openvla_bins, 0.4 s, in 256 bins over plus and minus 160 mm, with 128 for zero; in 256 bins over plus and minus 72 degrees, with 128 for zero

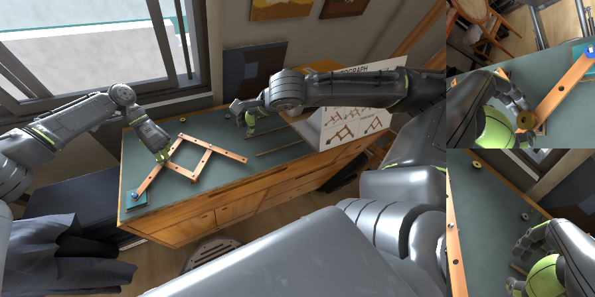R 78 -68 516, 0 63 78, -36 -73 58, 30, tips 15 24 124, 24 69 126, 6 69 125, -10 41 66, -21 39 59. L -225 35 534, 0 63 78, -77 -49 40, 25, tips 14 -23 125, 25 -64 126, 6 -63 126, -10 -43 56, -22 -41 51. Base. Head -21 51. Camera 495, 0 -63 -78

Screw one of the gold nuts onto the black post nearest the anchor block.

127 128 128 128 128 128 79 128 128 128 128 128 128 128 128 128 128 128 128 128 128 128 126 127 128 128 74 62 87 129 126 128 127 126 128 128 125 128 128 131 133 128 130 132 128 128 128 128 128
